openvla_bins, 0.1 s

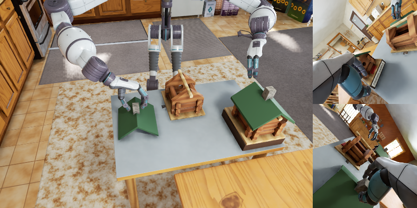R -101 8 1005, 21 87 45, 97 -24 1, 46, tips 22 25 153, 30 91 154, 6 91 154. L 501 -163 1104, 14 89 43, 40 -44 80, 36, tips 22 -30 153, 30 -86 154, 5 -86 154. Base. Camera 823, 0 -72 -69

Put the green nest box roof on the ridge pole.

128 128 128 128 128 128 83 128 131 128 128 126 128 128 126 128 128 128 128 128 128 128 77 128 128 128 128 128 128 128 128 128 128 128 128
